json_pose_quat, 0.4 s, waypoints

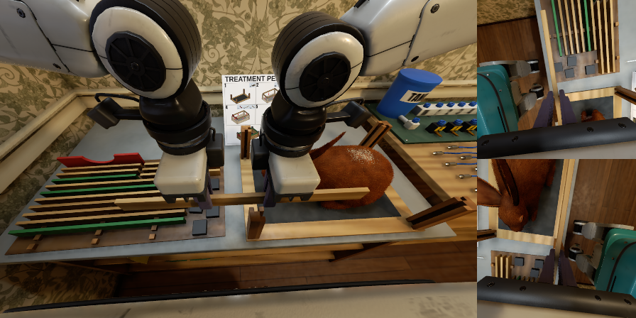R 297 -76 1035, 0 0 -100, -100 0 0, 9. L 297 54 1047, 0 0 -100, 100 0 0, 15. Base. Head -3 50. Camera 147 -4 1345, 64 -3 -77, -5 -100 0
{"right": {"position": [0.297, -0.076, 1.035], "rotation": [0.003, 0.707, -0.707, 0.000], "gripper": 0.009}, "left": {"position": [0.297, 0.054, 1.047], "rotation": [0.001, -0.707, -0.707, -0.002], "gripper": 0.015}, "base": [0.000, 0.000, 0.000], "head": [-0.053, 0.871]}

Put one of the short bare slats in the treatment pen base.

{"right": {"position": [0.296, -0.155, 1.035], "rotation": [-0.005, 0.704, -0.710, 0.001], "gripper": 0.000}, "left": {"position": [0.298, 0.106, 1.087], "rotation": [0.000, -0.707, -0.707, -0.002]}, "base": [-0.001, 0.000, 0.000], "head": [-0.051, 0.869]}
